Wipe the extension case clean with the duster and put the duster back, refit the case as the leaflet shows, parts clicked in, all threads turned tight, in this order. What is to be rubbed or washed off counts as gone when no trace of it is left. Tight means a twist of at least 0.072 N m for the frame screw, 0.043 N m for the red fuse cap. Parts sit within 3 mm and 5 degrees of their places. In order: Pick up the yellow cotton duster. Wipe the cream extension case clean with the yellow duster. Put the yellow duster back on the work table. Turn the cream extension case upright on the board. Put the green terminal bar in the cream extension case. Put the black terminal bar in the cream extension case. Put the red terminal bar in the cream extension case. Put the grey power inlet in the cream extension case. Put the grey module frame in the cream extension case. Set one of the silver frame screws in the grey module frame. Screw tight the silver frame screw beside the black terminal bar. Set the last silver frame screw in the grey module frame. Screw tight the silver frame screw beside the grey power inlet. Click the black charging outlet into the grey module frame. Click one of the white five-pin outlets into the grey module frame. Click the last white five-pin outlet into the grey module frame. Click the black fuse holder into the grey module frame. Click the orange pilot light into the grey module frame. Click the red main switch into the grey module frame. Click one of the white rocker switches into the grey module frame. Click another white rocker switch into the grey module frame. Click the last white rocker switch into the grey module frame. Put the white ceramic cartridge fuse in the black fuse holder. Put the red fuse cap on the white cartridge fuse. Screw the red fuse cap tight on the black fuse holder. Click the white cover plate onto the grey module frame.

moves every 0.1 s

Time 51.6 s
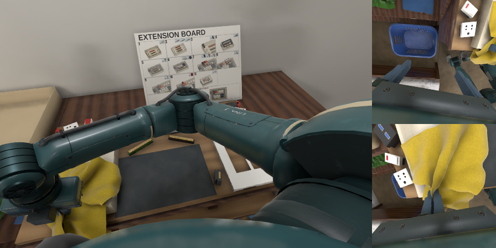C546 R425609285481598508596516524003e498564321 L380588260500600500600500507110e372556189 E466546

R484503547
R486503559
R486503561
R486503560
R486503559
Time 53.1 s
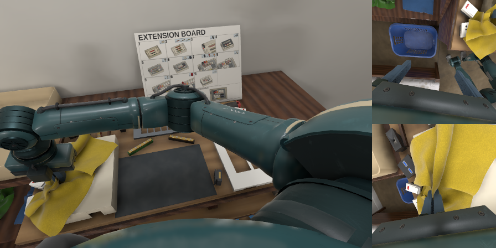C546 R414608302480598509596517524003e496563320 L380588260500600500600500507110e372556189 E466546

R513504440
R516504450
R523503473
R529503495
R531503506
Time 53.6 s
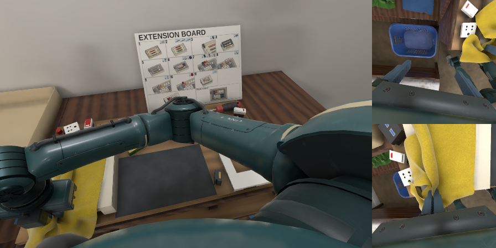C546 R424609283480598508595517524003e498569318 L380588260500600500600500507110e372556189 E466546

R527504507
R515504504
R506504502
hold
hold
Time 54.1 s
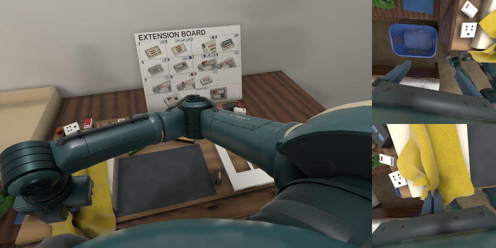C546 R431608285481598508596517524003e503570322 L380588260500600500600500507110e372556189 E466546

R500492501
R500483501
R499467500
R500455500e491465510
R500446500e490447514
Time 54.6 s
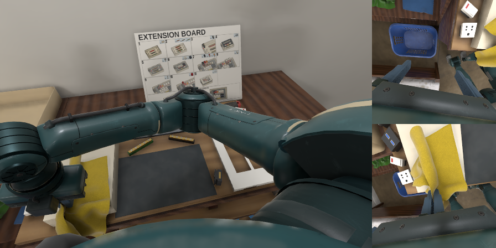C546 R431596285481598508596517524003e501563323 L380588260500600500600500507110e372556189 E466546

R502444501e494443513
R512447504e504444513
R524455509e517452516
R538472515499500499500e534465521
R549487518499500498500e546479522
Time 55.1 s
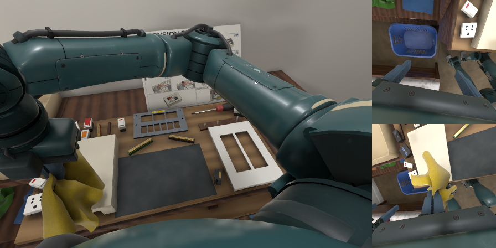C546 R441572288481598508596516524003e506537332 L380588260500600500600500507110e372556189 E466546

R555496520499500498500e553492521
R556501520499500497500e554502517
R555501521e557504513
R555501520499500497500
R556502520
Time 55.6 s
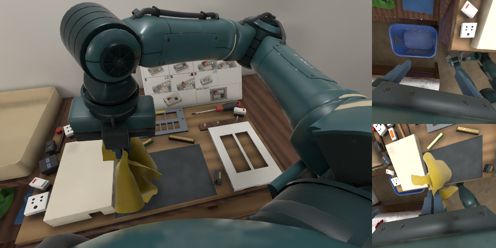C546 R469571299484599506596514524003e535536340 L380588260500600500600500507110e372556189 E466546

R556501520499500497500
R556501521
R556501521500500498500
R556502520500500497500
R556502520499500497500
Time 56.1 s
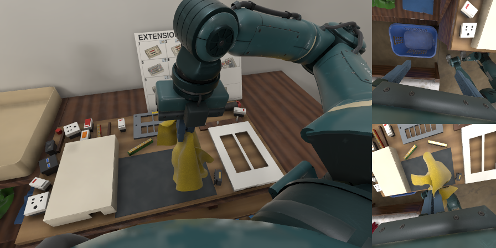C546 R498571309487599505596511524003e571538334 L380588260500600500600500507110e372556189 E466546

R556501520499500497500
R556500520499500497500
R556500520
R556501521499500498500
R556501520500500497500
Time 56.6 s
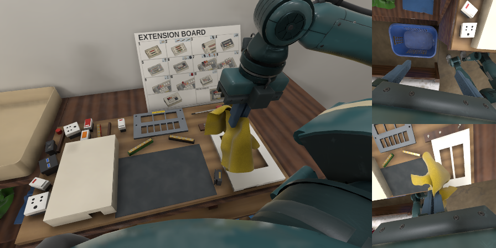C546 R526572319490599503597509524003e604535308 L380588260500600500600500507110e372556189 E466546

R555500520500500497500
R555500520499500497500
R555500520e517495455
R555500520499500497500e512497463
R555500520e508498469
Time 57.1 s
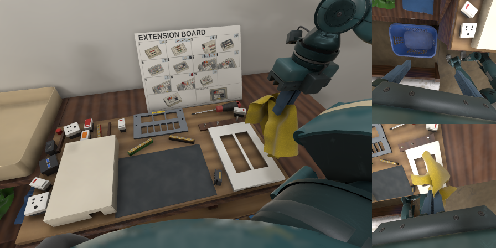C546 R555572330493600502597506524003e616531283 L380588260500600500600500507110e372556189 E466546

R555500519499500497500e506497474
R555500520e503497481
R555500520500500497500e502497486
R555500520500500497500e501499492
R555500520e500500498
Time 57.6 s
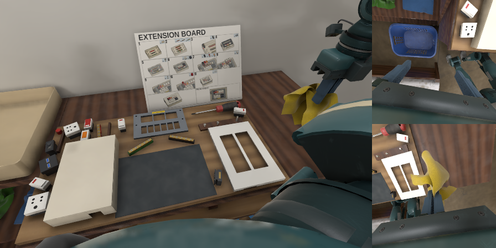C546 R584572340497600501597503523003e618529273 L380588260500600500600500507110e372556189 E466546

R554501521499500498500
R552508520499500498500
R547517518499500497500
R531530512
R514538506
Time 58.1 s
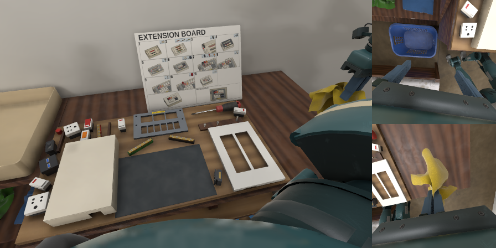C546 R608579349499600500597501523003e618529275 L380588260500600500600500507110e372556189 E466546

R503534503
R500524501
R499512500
hold
R500500500
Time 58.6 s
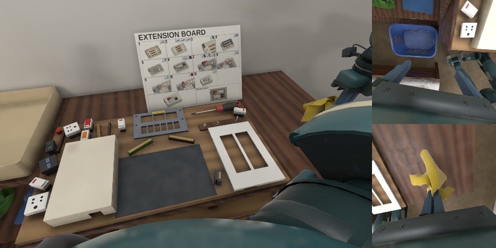C546 R609589349500600500597500523003e618529275 L380588260500600500600500507110e372556189 E466546

hold
hold
hold
hold
hold
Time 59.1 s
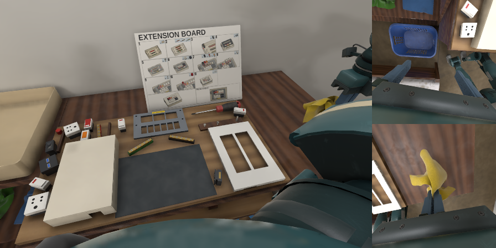C546 R609589349500600500597500523003e618529275 L380588260500600500600500507110e372556189 E466546

hold
hold
hold
hold
hold
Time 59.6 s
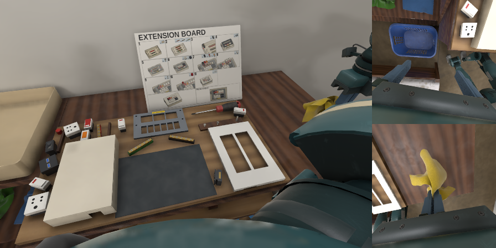C546 R609589349500600500597500523003e618529275 L380588260500600500600500507110e372556189 E466546

hold
hold
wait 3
R500491500e500502501
R499481500e500501500
R493468500
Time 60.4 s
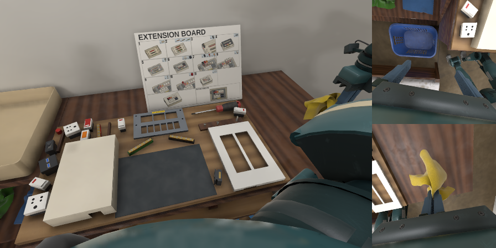C546 R609585349500600500597500523003e618530275 L380587260500600500600500507110e372556189 E466546

R484463498
R468469495500500501500
R455481493501500502500e500503503
R447492492
R444498492501500502500
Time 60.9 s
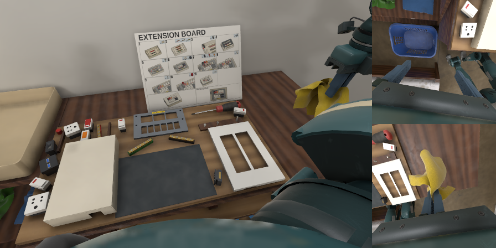C546 R591573347499600501597501523003e618530276 L380588260500600500600500507110e372556189 E466546

R443501492500500503500
R443500492
R444500492501500503500
R444501492e494507525
R444500492501500502500
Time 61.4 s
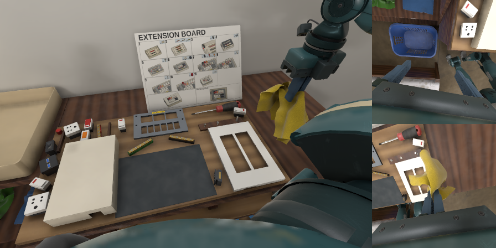C546 R562573342495600503597504523003e615531287 L380588260500600500600500507110e372556189 E466546

R443500492501500502500
R443501492501500503500
R443501491
R444500492500500503500
R444500492501500503500
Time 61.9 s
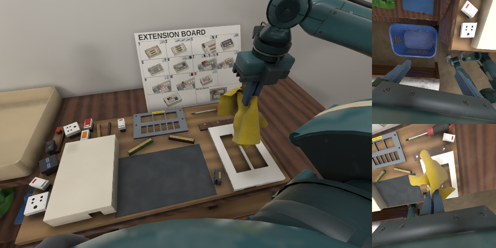C546 R533573338492600504597507523003e605535308 L380588260500600500600500507110e372556189 E466546

R443500492
R443500491501500502500e458508543
R443500492501500503500e453505538
R444500492e452504534
R444500492500500502500
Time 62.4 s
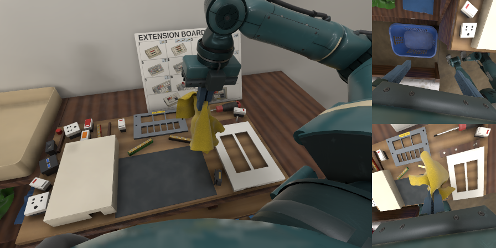C546 R503573333489599505597509524003e581539329 L380588260500600500600500507110e372556189 E466546

R444500492501500503500
R444500491
R444500491501500503500
R443500492
R443500492501500503500
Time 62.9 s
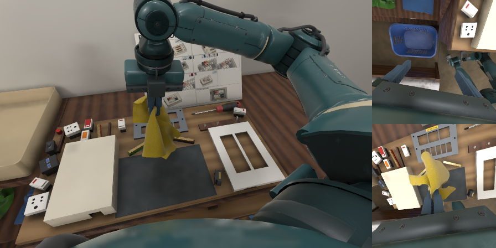C546 R474573329486599506596512523003e552541339 L380588260500600500600500507110e372556189 E466546

R444500491
R444499492501499503500e448494499
R444499492
R445501493501500503500
R447509494
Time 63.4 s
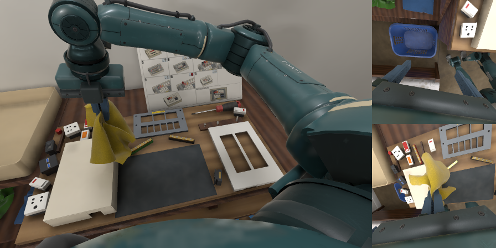C546 R445573324483598507596514524003e524539338 L380588260500600500600500507110e372556189 E466546

R452518498501500503500
R468534504
R485547511
R497552514
R502548513e508521500
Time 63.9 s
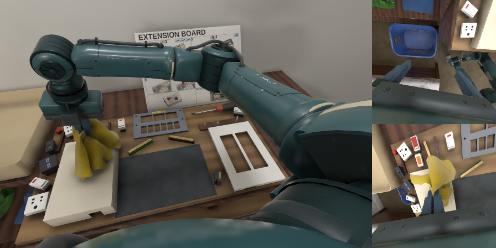C546 R430590327481598508596517524003e514548334 L380588260500600500600500507110e372556189 E466546

R503540510
R503531507
R501523503
R501517501
R500510500
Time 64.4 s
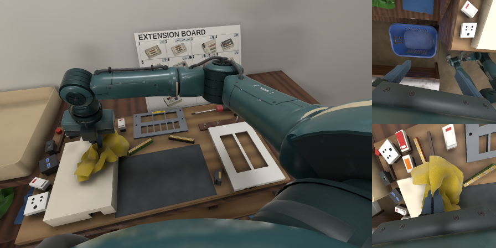C546 R431606330481598508596517524003e516555334 L380588260500600500600500507110e372556189 E466546

hold
hold
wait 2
R500501500
R501503501
R507504505
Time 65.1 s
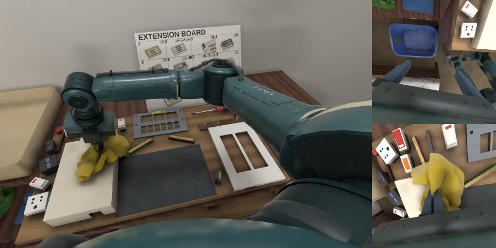C546 R431607330481598508596517524003e517556334 L380588260500600500600500507110e372556189 E466546

R512504511
R509505518
R499505520
R486505509
R474504495
